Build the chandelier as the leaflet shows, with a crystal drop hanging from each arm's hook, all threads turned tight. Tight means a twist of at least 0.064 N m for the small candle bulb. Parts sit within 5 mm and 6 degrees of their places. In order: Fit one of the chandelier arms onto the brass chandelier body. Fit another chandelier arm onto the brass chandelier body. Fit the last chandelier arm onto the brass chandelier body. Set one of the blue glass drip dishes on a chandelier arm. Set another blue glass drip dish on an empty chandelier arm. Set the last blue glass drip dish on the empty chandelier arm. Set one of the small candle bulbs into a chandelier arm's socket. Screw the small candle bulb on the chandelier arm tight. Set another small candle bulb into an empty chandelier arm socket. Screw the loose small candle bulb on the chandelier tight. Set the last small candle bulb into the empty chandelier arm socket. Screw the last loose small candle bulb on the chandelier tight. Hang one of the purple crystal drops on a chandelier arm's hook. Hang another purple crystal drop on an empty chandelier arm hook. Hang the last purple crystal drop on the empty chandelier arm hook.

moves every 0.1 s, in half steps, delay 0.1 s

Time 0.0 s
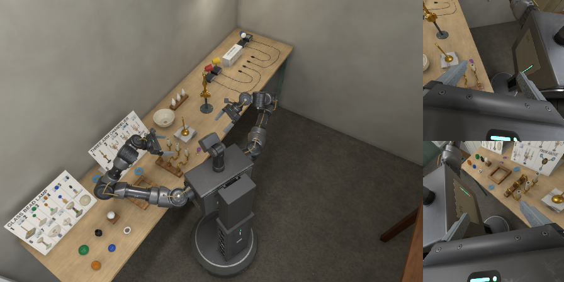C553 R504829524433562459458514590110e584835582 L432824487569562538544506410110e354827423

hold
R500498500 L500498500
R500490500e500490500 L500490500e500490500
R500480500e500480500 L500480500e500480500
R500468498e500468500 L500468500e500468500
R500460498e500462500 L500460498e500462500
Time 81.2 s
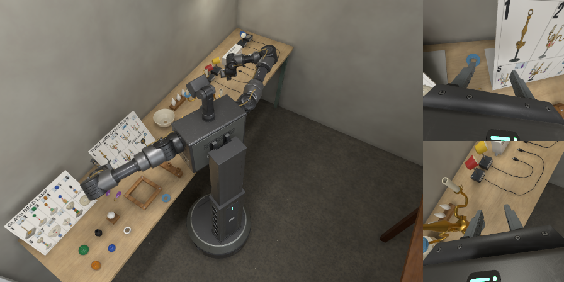C553 R518854662491577563599501512046e581776617 L307895488461573556581499558076e353799409

L423550457498494500500
L442558482e475530547
L461564505500498502500e474536559
L475558517
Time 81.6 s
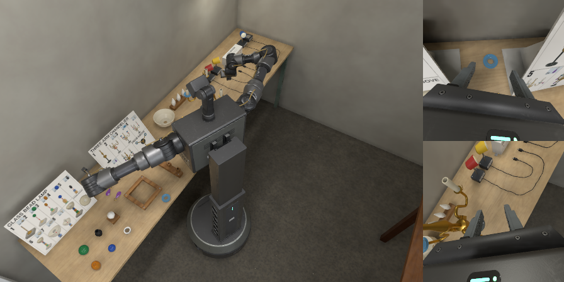C553 R518854662491577563599501512046e581776617 L296905483460573555580499560076e350803414

L488546514
L495526509
hold
hold
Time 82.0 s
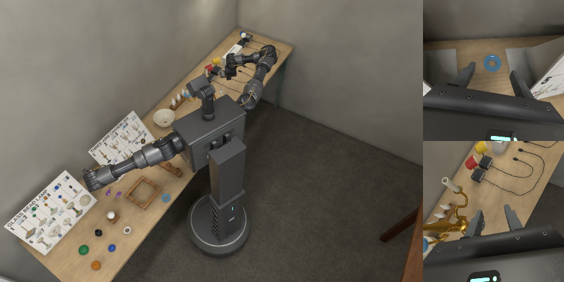C553 R518854663491577563599501512046e581776617 L293913486459573555580500560076e347810423

L500500500
hold
hold
hold
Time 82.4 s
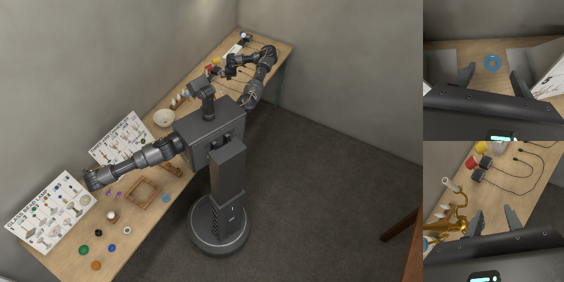C553 R518854662491577563599501512046e581776617 L293913486459573555580500560076e347810424

L499514506
L496528514498500500500
L491538519
L485538522
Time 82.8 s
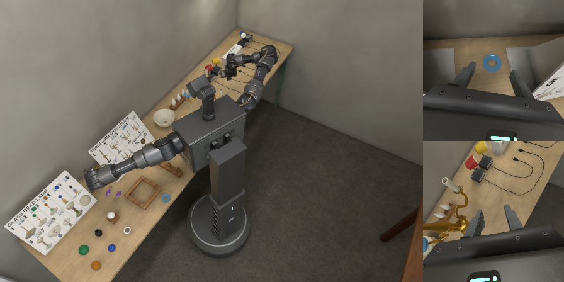C553 R518854662491577563599501512046e581776617 L292918488459573554580500560076e346813428

L483540522
L483538522
L483538520
L483538522
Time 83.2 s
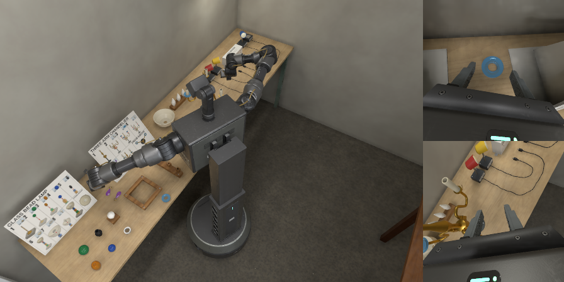C553 R518854663491577563599501512046e581776617 L289925492459573554580500560076e346819434

L485536518
L488530516
L493518509
L497506504
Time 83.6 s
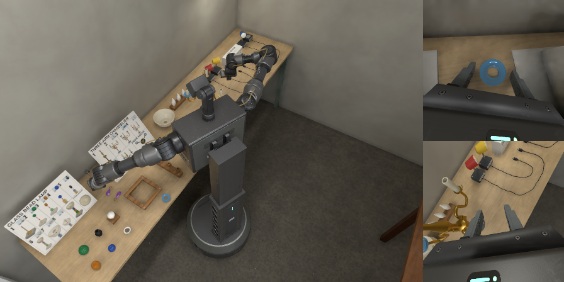C553 R518854663491577563599501512046e581776617 L286932496459573554580500560076e347827442

hold
L500498500500500500495
hold
hold
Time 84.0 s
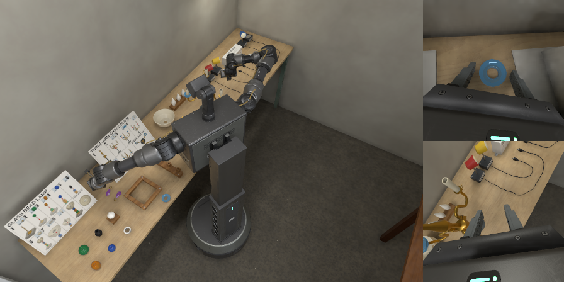C553 R518854662491577563599501512046e581776617 L286932496459573554580500560072e347829443

L500500500500500500495
hold
L500500500500500500495
hold
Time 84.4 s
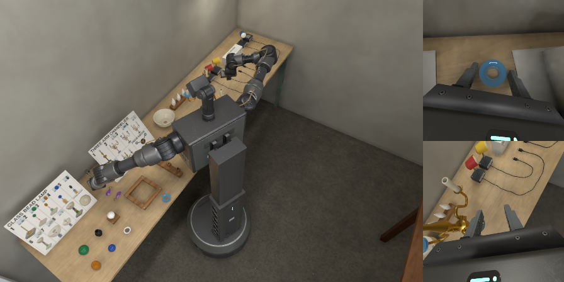C553 R518854663491577563599501512046e581776617 L286932496459573554580500560062e347829443

L500500500500500500495
hold
L500500498500500500495
hold
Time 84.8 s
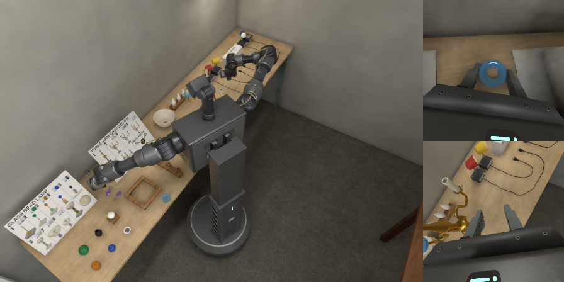C553 R518854663491577563599501512046e581776617 L286932496459573554580500560056e347829443

hold
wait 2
L507482491
L515462480
L522446471
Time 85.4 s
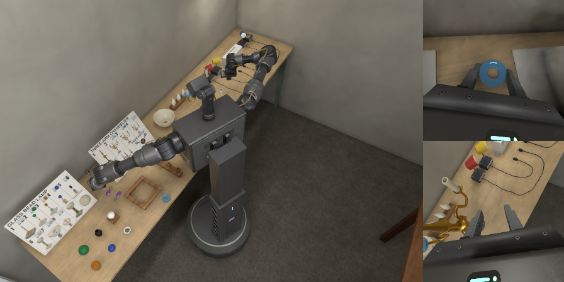C553 R518854663491577563599501512046e581776617 L286931495459573554580500560056e347827441

L529440468
L529434466
L529434466
L529436466
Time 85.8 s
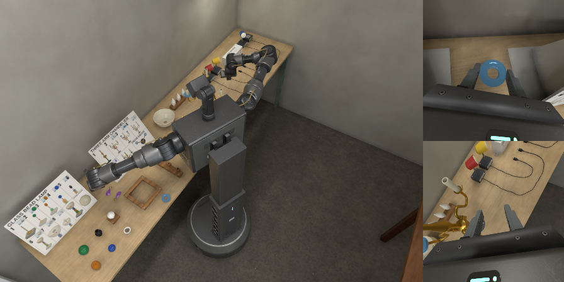C553 R518854662491577563599501512046e581776617 L291919489459573554580500560056e346815429

L531440468502500498500
L550448475507506493500
L573458486512512489500
L589460510514516490500
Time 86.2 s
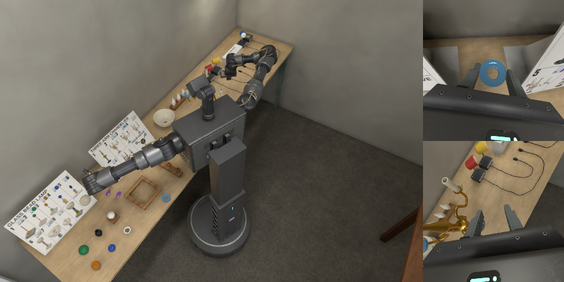C553 R518854663491577563599501512046e581776617 L298907482461573556580498560056e350805416

L592456537511516491500
L580450565505516495500
L565448584500512500500
L554446594497510504500
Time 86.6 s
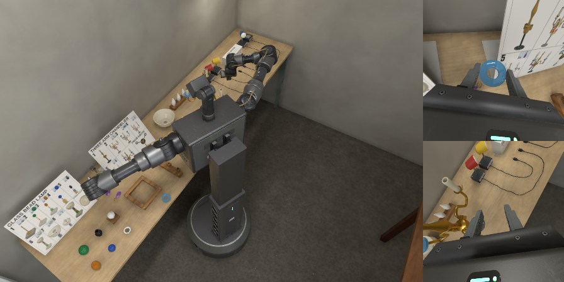C553 R518854662491577563599501512046e581776617 L316899488471571564586490550056e354800408

L552446592495510505500
L552444592495510505500
L554444590495510505500
L554446590495508503500
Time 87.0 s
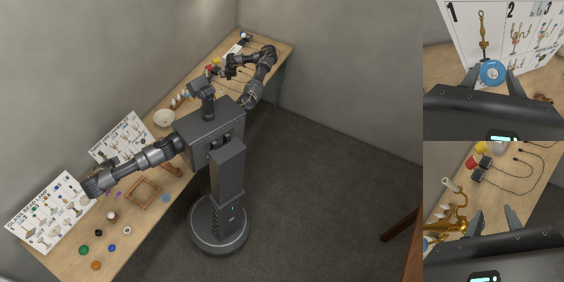C553 R518854663491577563599501512046e581776617 L327888506473572564589494545056e352799411

L554444592495508503500e468500558
L554444592497510506500e466492570
L552444592497510506500e467492580
L552446590495508505500e465492592
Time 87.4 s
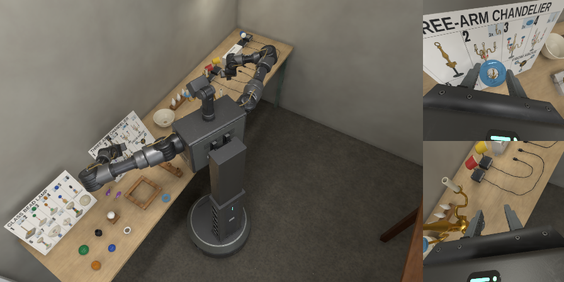C553 R518854662491577563599501512046e581776617 L338876525474573564592498539056e346800423

L554444590495508505500e469486607
L554444590495510505500e474474616
L554446590495510505500
L554444592495508505500
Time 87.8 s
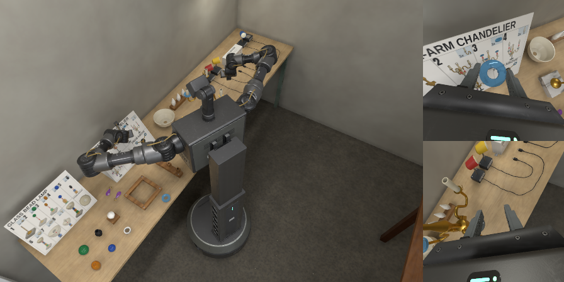C553 R518854662491577563599501512046e581776617 L349865542476574563594503533056e340797443

L554444590495508505500
L553446588495508503500
L550452577498508502500
L544466544503504496500
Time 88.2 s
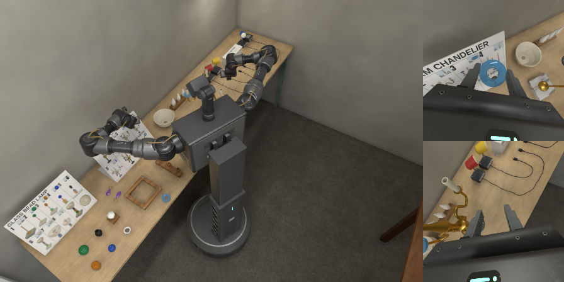C553 R518854663491577563599501512046e581776618 L359855561477575562596507527056e339789468

L535482511507500493500e504484517
L519494493e501496496
Le499502494
L501500496500500498500
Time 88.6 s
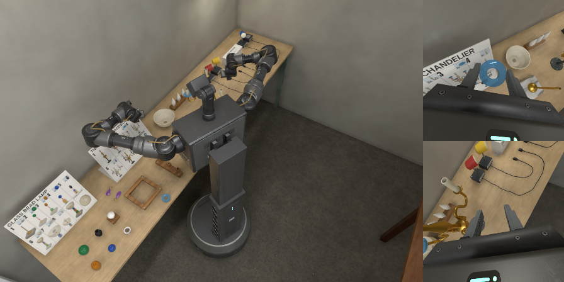C553 R518854663491577563599501512046e581776617 L367850566480574564596503526056e341785476

L500500502
hold
B500500498
B500500492
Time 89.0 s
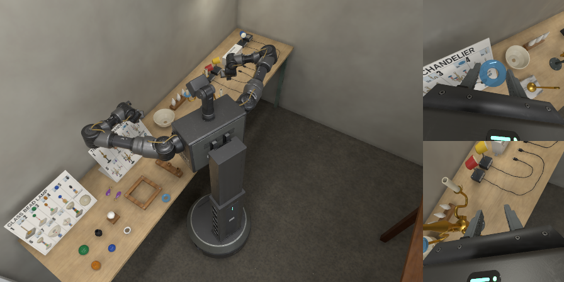C553 R518854663491577563599501512046e581776617 L367850566481574564596503526056e340786475

B500500482
B500500472
R504500501 L504498503 B500500463
R506502501 B500500454
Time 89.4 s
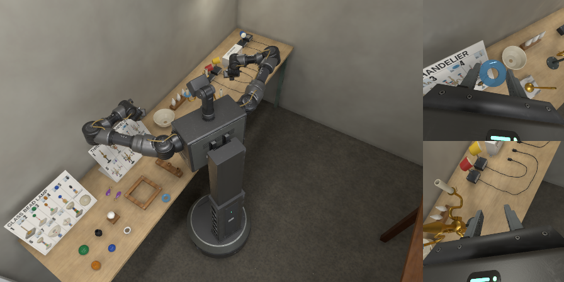C553 R529854661495577563600501506046e591776611 L372850573485574566598502520056e340786487

R506502501 B500500447
L502500500 B500500440
L502500500 B500500434
B500500428
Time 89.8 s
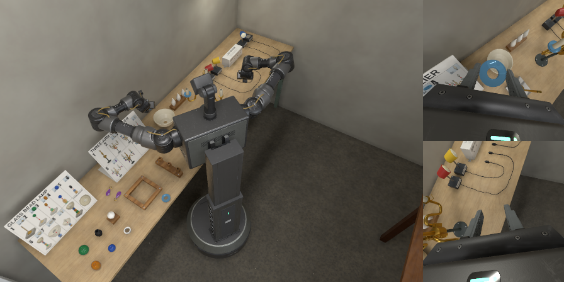C553 R554854655504577563600501492046e606776598 L386850591494574567600503506056e342785507

R502500498 B500500425
B500500421
B500500418
L502498498 B500500418
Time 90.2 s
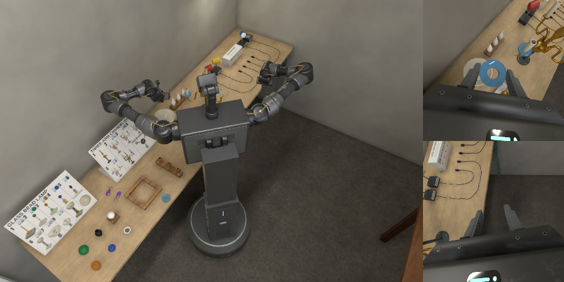C553 R591854637518577561595501470046e630776570 L413850613509574567599502484056e352786541

R500498498 B500500418
B500500420
B500500421
B500500425
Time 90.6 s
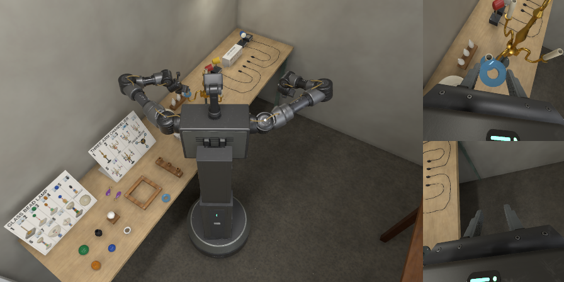C553 R627854610532577555585501448046e647776535 L448850629525574563592503461056e371785574

B500500430
B500500435
B500500441
L496500499 B500500450
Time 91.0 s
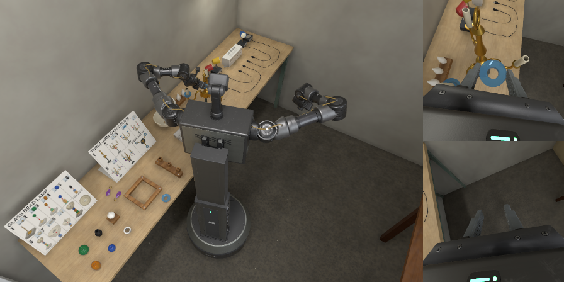C553 R651854579543577547572502431046e655776502 L481850636537574556581503442056e394785599

R498498502 B500500458
L496500499 B500500466
R495498503 B500500475
B500500484
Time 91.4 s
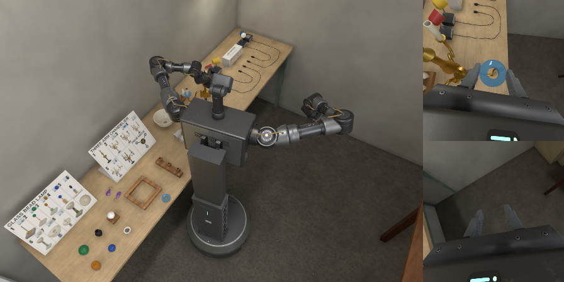C553 R663854556549577540561502421046e656776478 L502850637545574550572503431056e412786613

R497500504 L496498501
hold
hold
L498500500
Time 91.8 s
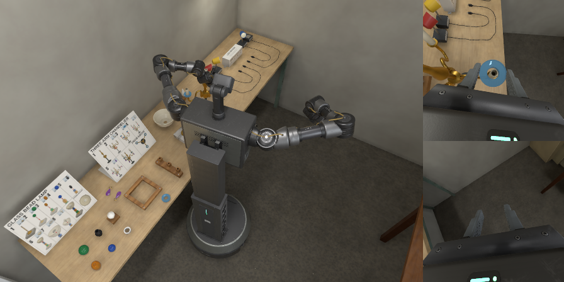C553 R664854554550577539560502420046e656776477 L505850637546574549571503430056e413785614

hold
hold
hold
L504500501500494500500
